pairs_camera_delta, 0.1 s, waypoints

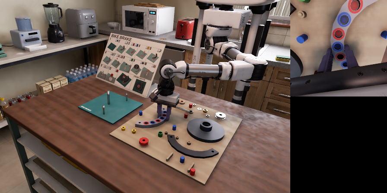R 82 89 935, -3 88 47, -90 -23 38, 29. Base. Camera 536, 2 -89 -46

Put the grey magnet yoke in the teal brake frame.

position x=-1 y=-20 z=-10 rotation rx=-0.5 ry=-0.1 rz=+0.1 grip=-28 | base forward=+0 left=+0 turn_left=+0.0
